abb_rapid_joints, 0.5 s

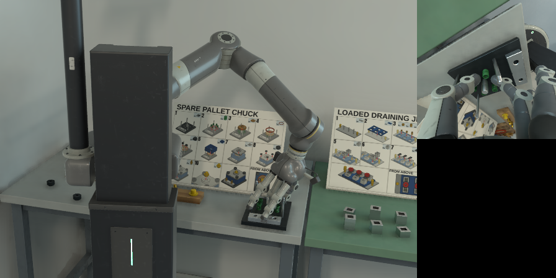R joints 32 71 -69 115 47 92 55, 139 -419 804, 12 22 -97, -76 65 6, 22, tips 0 -25 176, 30 108 170, 0 20 179, -30 105 171. Torso joints 742. Base. Camera -1437 -229 1575, 94 2 -34, 3 -100 3
MoveAbsJ [31.9,70.5,-68.6,114.9,46.8,91.7,55.3], vmax, fine, tool0;
g_MoveTo 22.0;
Set_thumb [0.0,-25.3,175.6];
Set_index [30.3,107.5,170.1];
Set_middle [0.0,20.0,178.6];
Set_ring [-30.3,104.8,171.1];
Set_torso [742.0];
Set_base [0.0,0.0,0.0];

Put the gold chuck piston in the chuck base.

MoveAbsJ [28.7,62.4,-75.7,115.7,35.3,96.8,56.6], vmax, fine, tool0;
g_MoveTo 21.0;
Set_thumb [0.0,-23.1,175.6];
Set_index [30.3,123.4,158.0];
Set_middle [0.0,20.6,178.6];
Set_ring [-30.3,123.1,158.3];
Set_base [0.1,0.0,0.0];
